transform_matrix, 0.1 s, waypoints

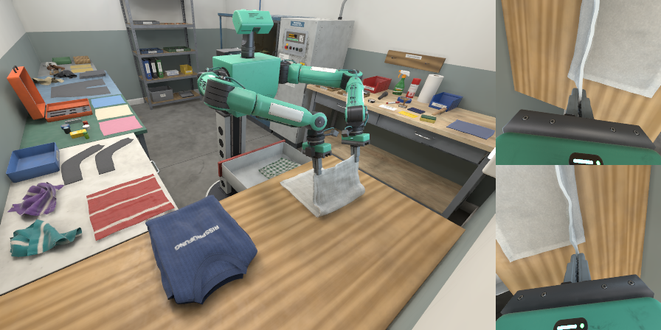R 707 -99 1010, 34 -3 -94, 94 -6 35, 3. L 726 150 990, 35 -3 -94, -93 6 -35, 3. Base. Camera 1130 -772 1555, -66 49 -58, 58 81 3
right matrix: 0.066 0.937 0.344 0.707 0.998 -0.059 -0.028 -0.099 -0.006 0.346 -0.938 1.010; gripper: 0.003
left matrix: -0.063 -0.935 0.349 0.726 -0.998 0.057 -0.029 0.150 0.007 -0.350 -0.937 0.990; gripper: 0.003
base: 0.000 0.000 0.000

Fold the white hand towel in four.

right matrix: 0.065 0.947 0.316 0.684 0.998 -0.060 -0.026 -0.098 -0.006 0.317 -0.948 0.992; gripper: 0.001
left matrix: -0.064 -0.945 0.322 0.703 -0.998 0.058 -0.026 0.152 0.006 -0.323 -0.946 0.974; gripper: 0.001
